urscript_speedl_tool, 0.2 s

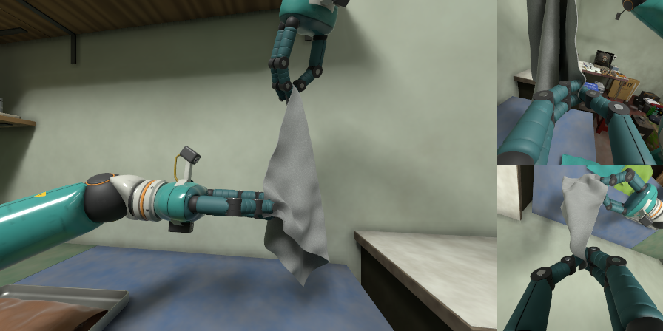R 73 -131 311, -17 89 42, -94 -1 -35, 0, tips 0 -4 145, 12 0 145, -12 5 149. L 22 57 249, 100 4 -8, -7 -16 -99, 0, tips 0 5 146, 12 -4 147, -12 -3 146. Base. Head 9 0. Camera 1117, 0 0 100, 100 0 0

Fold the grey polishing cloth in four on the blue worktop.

speedl(in_tool([0.014, -0.020, 0.023, 0.08, 0.08, 0.12]), a=5) # right
rq_move(254) # right
set_thumb([0.000, 0.000, 0.000]) # right
set_index([0.000, 0.000, 0.000]) # right
set_middle([0.000, 0.000, 0.000]) # right
speedl(in_tool([0.011, 0.046, 0.009, 0.37, -0.25, -0.18]), a=5) # left
rq_move(255) # left
set_thumb([0.000, 0.000, 0.000]) # left
set_index([0.000, 0.000, 0.000]) # left
set_middle([0.000, 0.000, 0.000]) # left
set_base([0.000, 0.000, 0.00])
set_head([0.00, 0.00])
